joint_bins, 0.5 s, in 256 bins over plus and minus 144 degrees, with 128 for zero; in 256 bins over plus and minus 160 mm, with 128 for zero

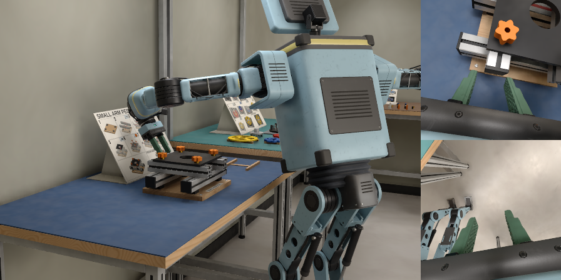R joints 128 96 -105 133 -89 95 30, 300 -425 209, -1 -1 -100, 12 -99 0, 48. L joints 86 75 -81 81 109 -102 42, 357 497 115, -45 -33 -83, -59 81 0, 48. Torso joints 465. Base. Camera -1526 1314 525, 86 -47 -17, -48 -88 1

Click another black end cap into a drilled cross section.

128 128 128 128 128 128 128 111 136 127 128 154 105 140 153 111 128 128 128 128
